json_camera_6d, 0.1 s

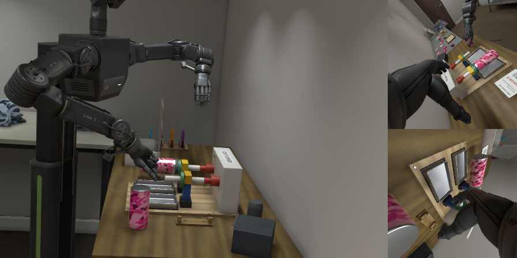R -127 152 1510, 66 74 -12, 3 14 99, 72, tips 12 -3 105, 20 81 106, 5 81 105, -9 33 56, -18 33 50. L 13 -106 1853, -13 97 22, -9 -23 97, 81, tips 12 21 98, 18 -99 98, 3 -100 100, -11 -100 96, -23 -96 80. Base. Camera 624, 9 -97 -22
{"right": {"position": [-0.127, 0.152, 1.510], "rotation": [-0.747, 0.662, -0.067, 0.032, 0.137, 0.990], "gripper": 0.072, "thumb": [0.012, -0.003, 0.105], "index": [0.020, 0.081, 0.106], "middle": [0.005, 0.081, 0.105], "ring": [-0.009, 0.033, 0.056], "little": [-0.018, 0.033, 0.050]}, "left": {"position": [0.013, -0.106, 1.853], "rotation": [-0.988, -0.101, -0.118, -0.092, -0.232, 0.968], "gripper": 0.081, "thumb": [0.012, 0.021, 0.098], "index": [0.018, -0.099, 0.098], "middle": [0.003, -0.100, 0.100], "ring": [-0.011, -0.100, 0.096], "little": [-0.023, -0.096, 0.080]}, "base": [0.000, 0.000, 0.000]}

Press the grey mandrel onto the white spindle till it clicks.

{"right": {"position": [-0.117, 0.150, 1.497], "rotation": [-0.821, 0.564, 0.086, 0.129, 0.036, 0.991], "gripper": 0.072, "thumb": [0.012, -0.003, 0.105], "index": [0.020, 0.081, 0.106], "middle": [0.005, 0.081, 0.105], "ring": [-0.009, 0.033, 0.056], "little": [-0.018, 0.033, 0.050]}, "left": {"position": [0.013, -0.106, 1.853], "rotation": [-0.988, -0.101, -0.118, -0.092, -0.232, 0.968], "gripper": 0.081, "thumb": [0.012, 0.021, 0.098], "index": [0.018, -0.099, 0.098], "middle": [0.003, -0.100, 0.100], "ring": [-0.011, -0.100, 0.096], "little": [-0.024, -0.097, 0.079]}, "base": [0.000, 0.000, 0.000]}
